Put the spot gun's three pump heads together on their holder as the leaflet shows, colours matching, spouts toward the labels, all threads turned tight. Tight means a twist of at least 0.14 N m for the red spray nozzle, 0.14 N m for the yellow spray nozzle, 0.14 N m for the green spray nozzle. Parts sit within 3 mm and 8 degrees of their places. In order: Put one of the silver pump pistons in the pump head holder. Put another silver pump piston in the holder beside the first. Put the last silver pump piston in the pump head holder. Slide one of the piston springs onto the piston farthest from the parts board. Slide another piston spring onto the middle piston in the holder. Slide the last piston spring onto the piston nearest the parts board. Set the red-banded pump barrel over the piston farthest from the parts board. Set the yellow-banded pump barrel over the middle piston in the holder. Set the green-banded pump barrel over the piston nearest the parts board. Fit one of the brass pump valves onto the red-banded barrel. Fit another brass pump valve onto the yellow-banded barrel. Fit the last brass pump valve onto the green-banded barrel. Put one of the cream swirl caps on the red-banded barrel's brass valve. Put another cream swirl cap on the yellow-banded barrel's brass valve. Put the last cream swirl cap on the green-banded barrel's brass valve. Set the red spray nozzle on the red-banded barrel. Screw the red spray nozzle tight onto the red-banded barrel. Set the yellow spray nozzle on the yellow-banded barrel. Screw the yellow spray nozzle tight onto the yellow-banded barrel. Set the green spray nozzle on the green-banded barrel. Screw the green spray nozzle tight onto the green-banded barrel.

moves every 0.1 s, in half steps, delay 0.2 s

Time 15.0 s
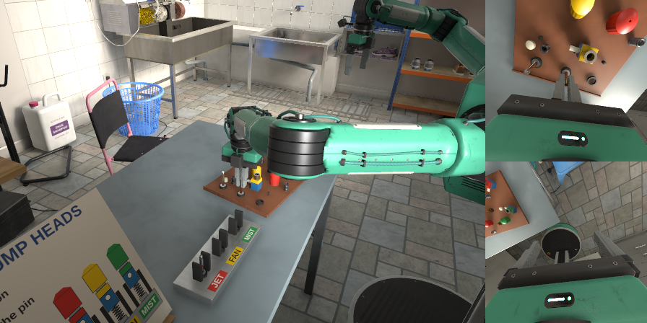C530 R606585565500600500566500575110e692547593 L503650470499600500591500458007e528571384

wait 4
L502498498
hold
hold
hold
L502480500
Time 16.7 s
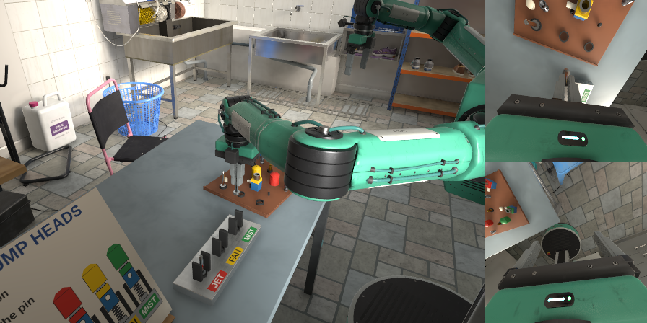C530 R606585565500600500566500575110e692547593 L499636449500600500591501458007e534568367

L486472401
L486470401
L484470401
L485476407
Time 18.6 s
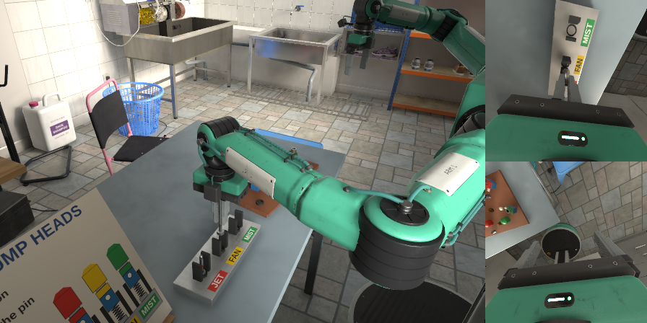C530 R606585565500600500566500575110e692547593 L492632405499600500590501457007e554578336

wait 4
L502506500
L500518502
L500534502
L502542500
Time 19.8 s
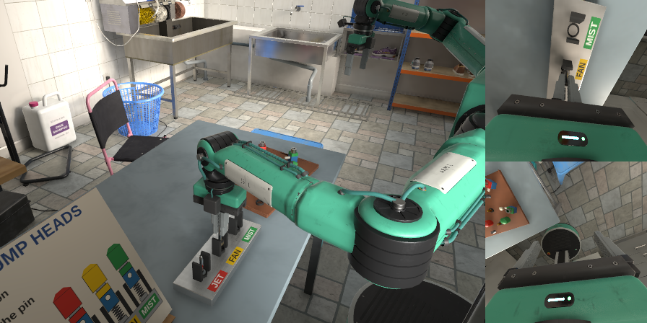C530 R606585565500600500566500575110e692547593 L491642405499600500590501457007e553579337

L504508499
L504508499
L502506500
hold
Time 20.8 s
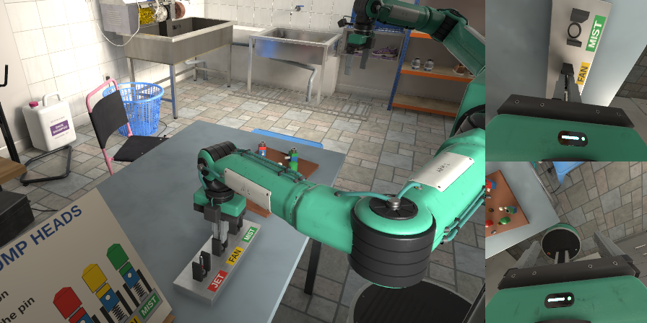C530 R606585565500600500566500575110e692547593 L492647405499600500590501457007e553579337

hold
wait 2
L502480500
L502460500
L502438510
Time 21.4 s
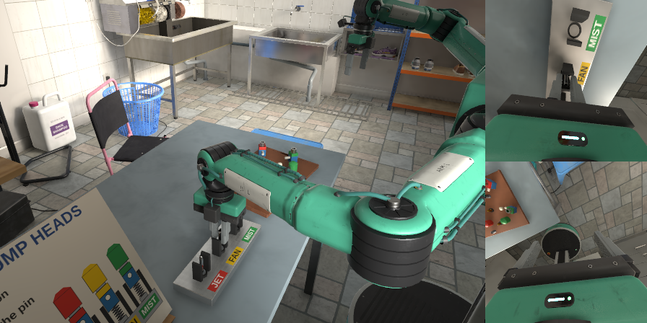C530 R606585565500600500566500575110e692547593 L491647405499600500590501457017e553579337

L503426526
Re496502501 L502444559e467472537
L500472590500500500505
L497486605
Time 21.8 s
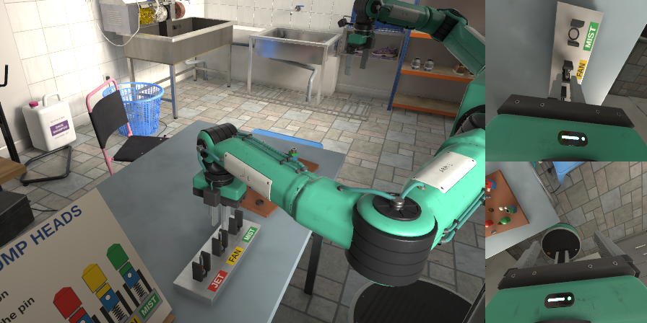C530 R606585565500600500566500575110e692547593 L491635408499600500590501457017e552578338

L500498606
L502500608
L502500608e453472589
L500498606
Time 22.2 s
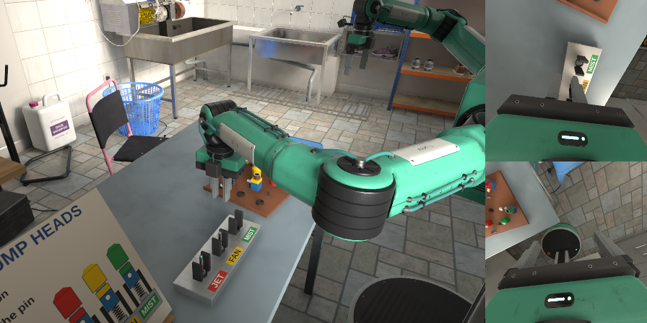C530 R606585565500600500566500575110e692548594 L490631430499600500590501457022e541571352

L500498606
L500500606500500500500
L499500604
L500504600e478490599
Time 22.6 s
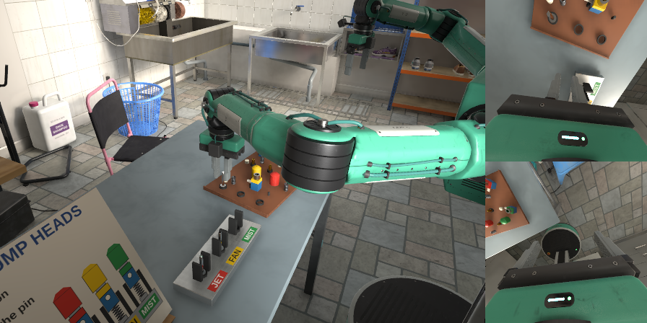C530 R606585565500600500566500575110e692547593 L490632454499600500590501457022e532566372

L500508590e484492591
L502522561
L502536530
L500530508
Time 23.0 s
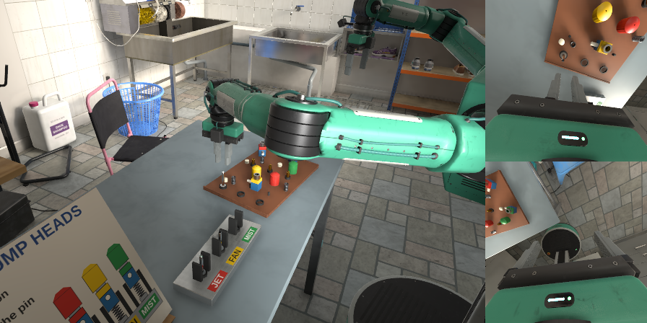C530 R606585565500600500566500575110e692547594 L489633476499600500590500457022e527564393

L500520500
L502508500
L504502499
hold
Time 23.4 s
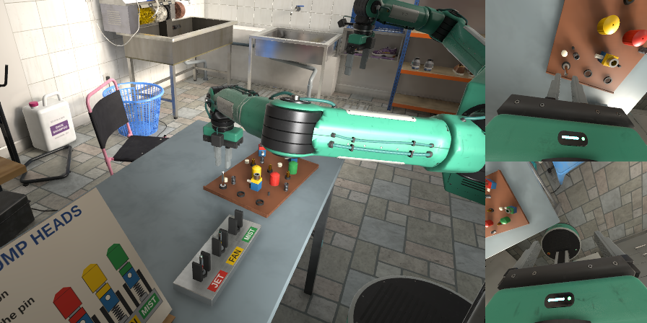C530 R606585565500600500566500575110e692547594 L489640480499600500590501457022e526567397

hold
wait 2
L502496498
hold
hold
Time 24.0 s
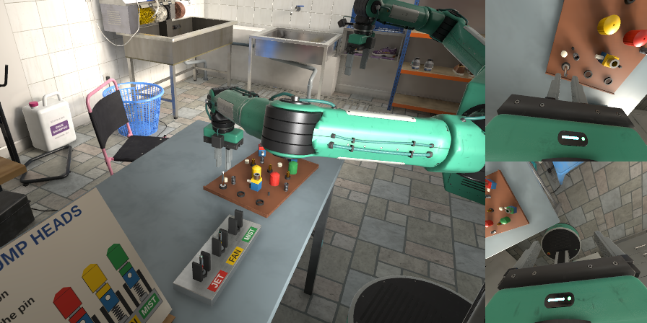C530 R606585565500600500566500575110e692547594 L489640480499600500590501457022e526567397

hold
L502510498
L500524498
L500536500
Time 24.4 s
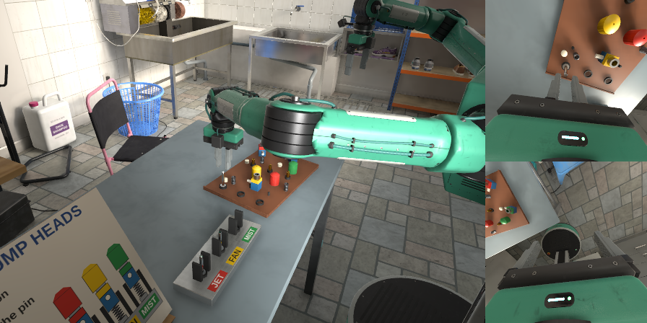C530 R606585565500600500566500575110e692547594 L489641480499600500590501457022e526567397

L502538502
L504528499
L502512500
L502504500
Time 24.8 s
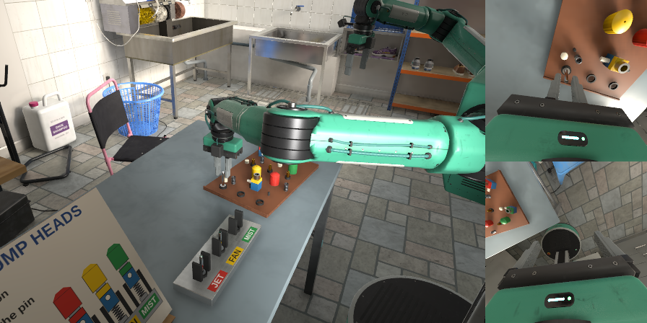C530 R606585565500600500566500575110e692547594 L488649480499600500590501457022e526570398

L502502500
hold
hold
L502498500500500500485
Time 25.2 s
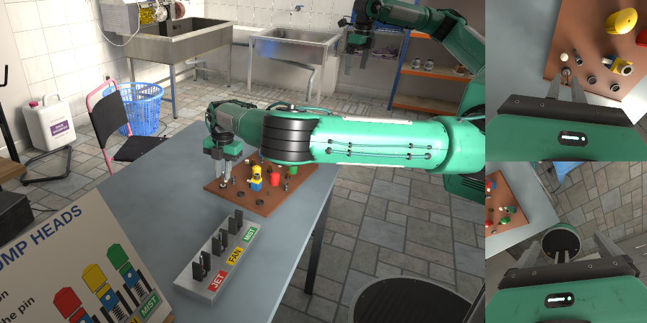C530 R606585565500600500566500575110e692547594 L488650480499600500590501457022e526572398

hold
hold
hold
hold
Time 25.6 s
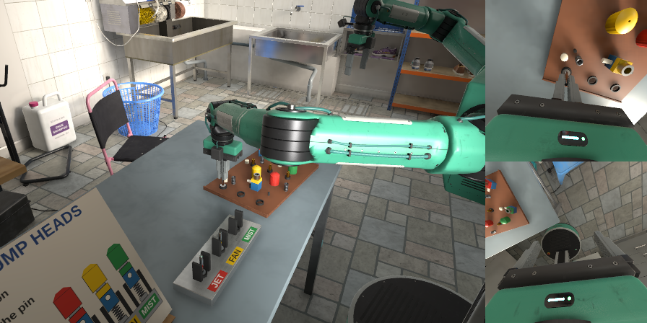C530 R606585565500600500566500575110e692547594 L488650480499600500590501457007e526572398

hold
L502484498e500488508
L503468495
L507450476
L513442452
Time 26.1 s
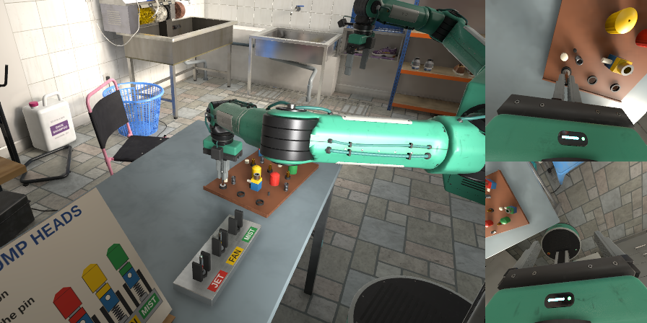C530 R606585565500600500566500575110e692547594 L488649480499600500590501457007e526570398

L516448429
L519462414
L520470408
L522470410e526498419
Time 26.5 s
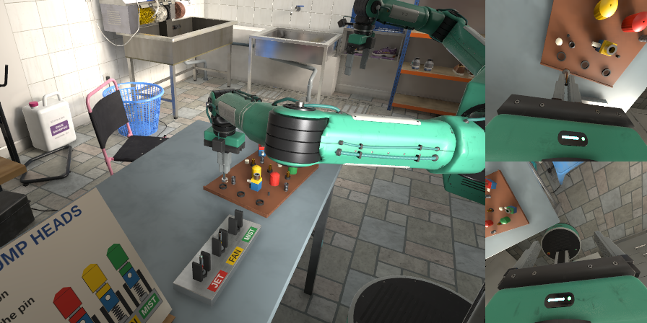C530 R606585565500600500566500575110e692547594 L491639470499600500590501457007e528567387

L522470410498500500500e530498420
L522468408
L522468408
L521470412
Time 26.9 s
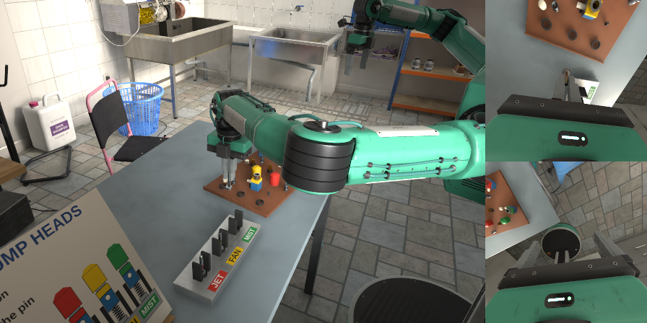C530 R606585565500600500566500575110e692547594 L495632450499600500590501457007e534566367

L518480421
L516490431
L513510454
L508526478
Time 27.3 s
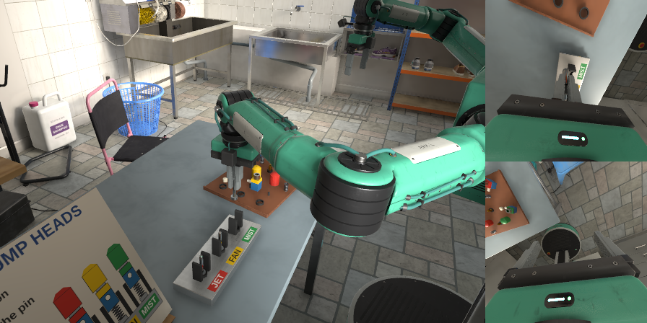C530 R606585565500600500566500575110e692547594 L499627431499600500590501457007e543571349

L503528493
L502518498
L502506500
hold
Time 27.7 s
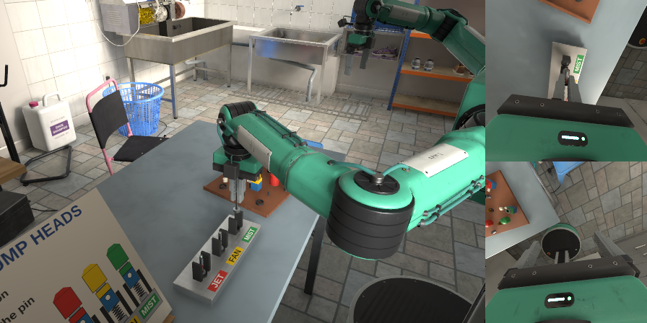C530 R606585565500600500566500575110e692547594 L501631424499600500590501457007e547574344

hold
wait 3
L504496501
L505496503
hold
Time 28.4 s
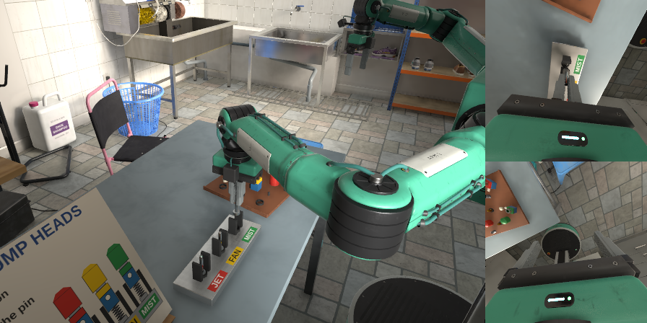C530 R606585565500600500566500575110e692547594 L501633424499600500590501457007e547574344

hold
L502498500
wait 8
L502508502
L500520502
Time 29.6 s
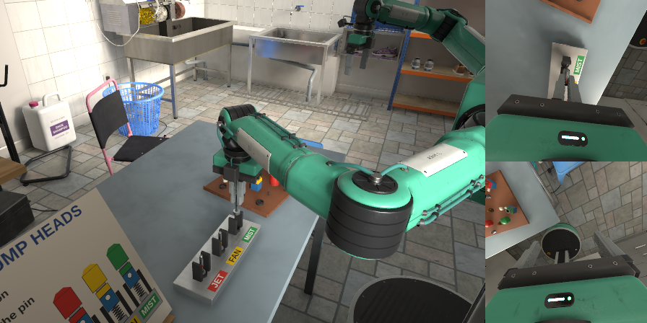C530 R606585565500600500566500575110e692547594 L501633424499600500590501457007e547574344

L500534502
L502542502
L502536500
L502526500
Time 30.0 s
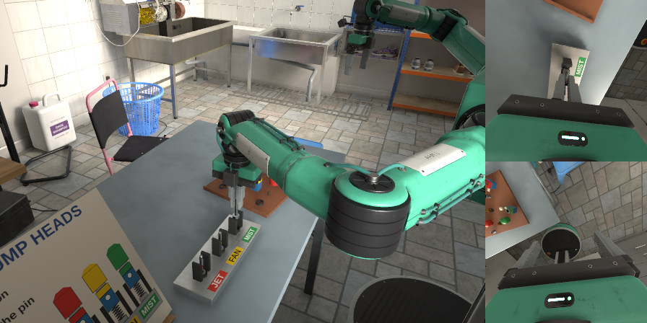C530 R606585565500600500566500575110e692547594 L500637425499600500590501457007e546574345

L502516502
L502510502
L502510502
L504510499
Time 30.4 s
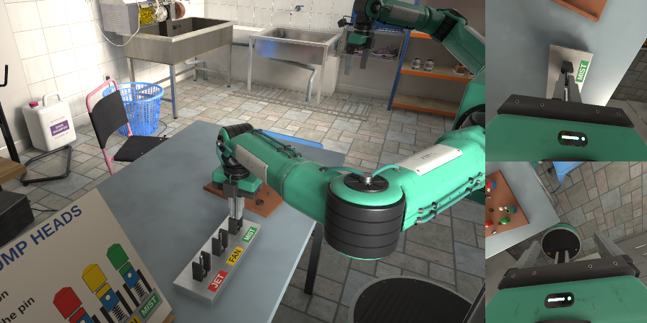C530 R606585565500600500566500575110e692547594 L500644425499600500590501457007e546575345

L504504499
hold
L502498500
hold
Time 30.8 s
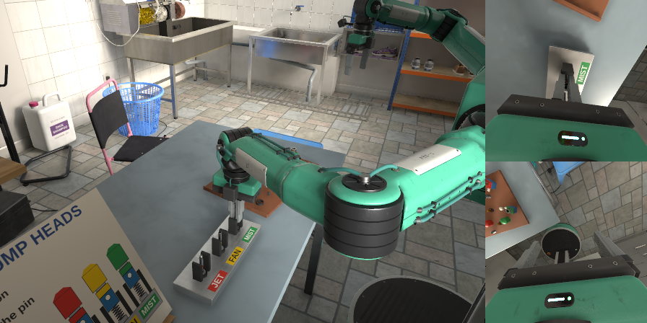C530 R606585565500600500566500575110e692547594 L500646425499600500590501457007e546576346

L502498500500500500510
hold
hold
hold
hold
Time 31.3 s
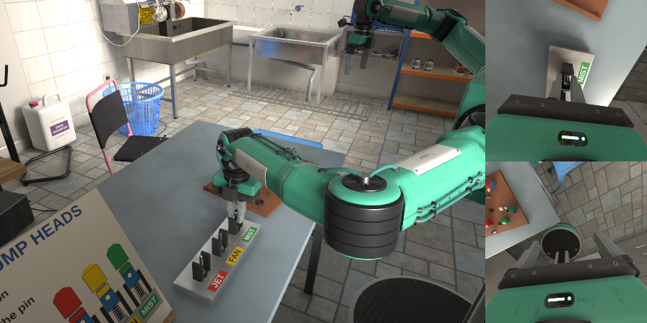C530 R606585565500600500566500575110e692547594 L500647425499600500590501457017e546576346

hold
L502484500
L502466502e500488502
L507448507
L516438517500498500500
L535460540500492500500
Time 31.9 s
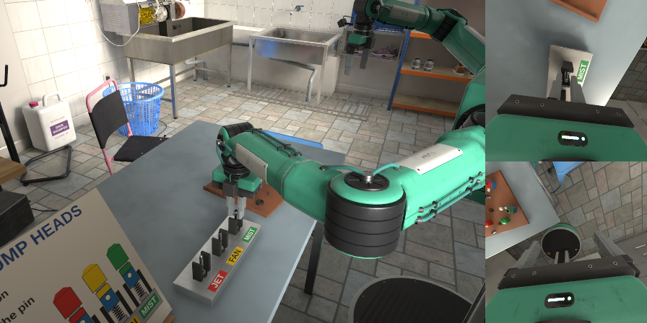C530 R606585565500600500566499575110e692547594 L500642425499600500590501457017e546575345

L550486565500486500510
L559502578498484500500
L561506579500486500500e467478556
L563508577500486500500e467474560
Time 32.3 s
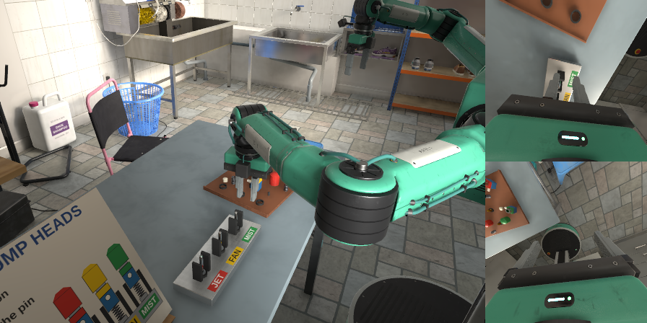C530 R606585565500600500566500575110e692547594 L508635436499600500593501464027e543572349

L561506575500484500500
L561508577500484498500
L561508577500486498500
L561508577502486500500
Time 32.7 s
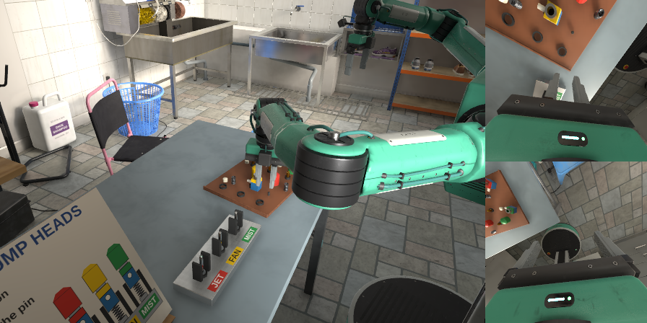C530 R606585565500600500566500575110e692548593 L521637453498600499597501475027e536568362

L559508576502486500500e475486585
L553514567500486500500e478488582
L544520556500488500500e484494569
L530530535
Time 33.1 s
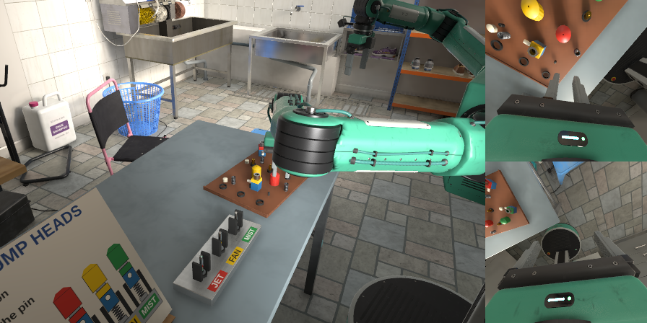C530 R606585565500600500566500575110e692548593 L534640471499600500599501486027e530565379

L513534514
L505528503
L502518500
L502506500
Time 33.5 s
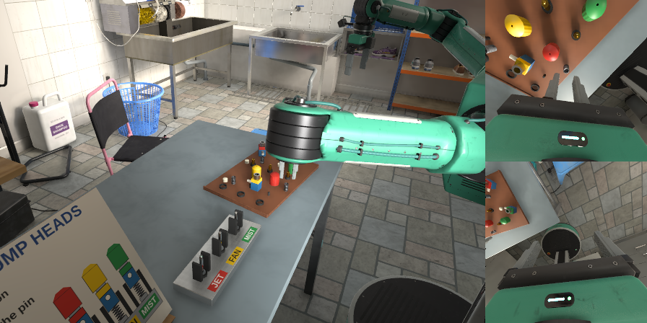C530 R606585565500600500566500575110e692548593 L539647477499600500599501490027e528566390

hold
hold
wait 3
L500500498500498500500
hold
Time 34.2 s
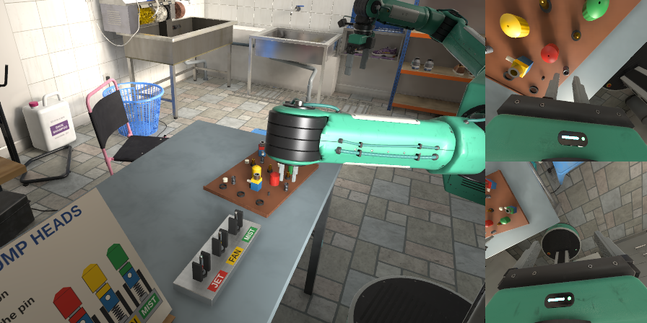C530 R606585565500600500566500575110e692548593 L539648477499600500599501490027e527567390

hold
hold
L502508500
L504520501
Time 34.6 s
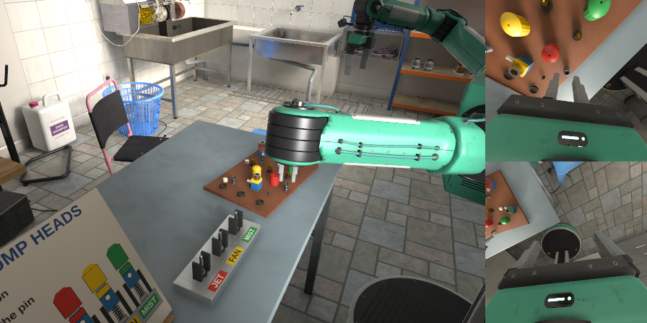C530 R606585565500600500566500575110e692548593 L539649477499600500600501491027e527567390

R502498500 L504528501
L502530502
L502524502
L502514500
